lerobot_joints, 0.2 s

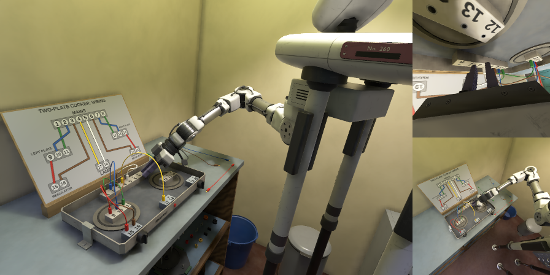R joints 14 98 -106 122 53 -37 50, 554 440 74, 13 69 -71, -98 19 -1, 19. Torso joints 674. Base. Camera -227 710 539, 77 -53 -35, -54 -84 9
{"j1.pos": 13.5, "j2.pos": 97.6, "j3.pos": -106.0, "j4.pos": 122.2, "j5.pos": 53.3, "j6.pos": -36.7, "j7.pos": 49.9, "grip.pos": 17, "t1.pos": 674.0, "forward.pos": 0.0, "left.pos": 0.0, "turn_left.pos": 0.0}

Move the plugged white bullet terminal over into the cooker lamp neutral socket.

{"j1.pos": 11.5, "j2.pos": 97.1, "j3.pos": -105.9, "j4.pos": 120.0, "j5.pos": 53.9, "j6.pos": -36.9, "j7.pos": 49.7, "grip.pos": 17, "t1.pos": 674.0, "forward.pos": 0.0, "left.pos": 0.0, "turn_left.pos": 0.0}
